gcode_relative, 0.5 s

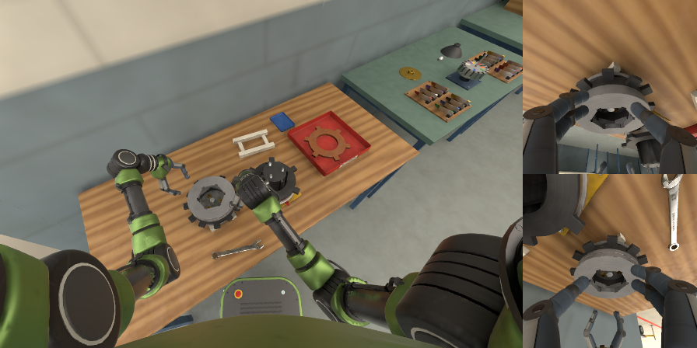R 458 82 989, 11 37 -92, -99 15 -6, 58, tips 0 -38 145, 12 37 146, -12 37 147. L 530 314 953, -12 -37 -92, 90 -44 6, 58, tips 0 38 145, 12 -37 146, -12 -37 147. Base. Camera 101 0 1718, 52 -2 -85, -3 -100 0

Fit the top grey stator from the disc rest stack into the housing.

T1 G91 G1 X-0.4 Y0.0 Z-24.1 A0.3 B0.1 C0.0 S57.9
T2 G91 G1 X-0.1 Y-0.6 Z-4.9 A0.0 B0.0 C0.0 S58.2
